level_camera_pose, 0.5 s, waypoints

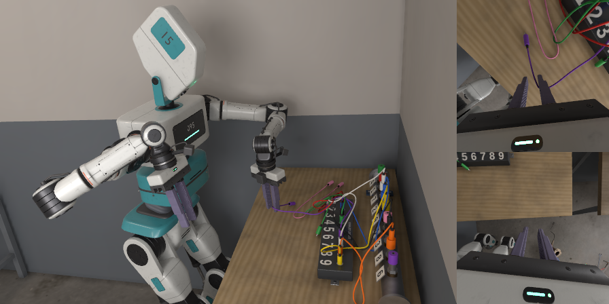R -180 610 1003, 22 97 -11, -44 0 -90, 27. L 77 808 1363, 7 100 5, 66 0 -75, 27. Base. Camera 1659, -4 39 92, 99 11 0
R455653501522597489456500410027 L519702591507600505566500425027 B500500500

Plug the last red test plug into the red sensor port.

L529698594496600499517500402027
